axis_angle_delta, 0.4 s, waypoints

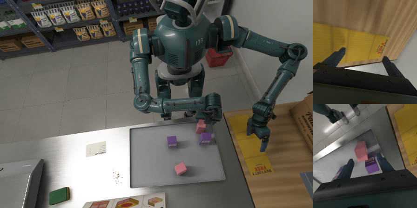R 431 56 158, 0 1 -100, 29 96 1, 68. L 542 307 63, 49 3 -87, 87 6 49, 110. Base. Camera 726 -144 977, -47 -4 -88, 10 99 -10

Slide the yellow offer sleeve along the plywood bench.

right position: 0.0 0.0 0.0
left position: -0.7 0.1 -2.4; rotation: 0.14 0.99 0.03 0.4
base: 0.0 0.0 0.0
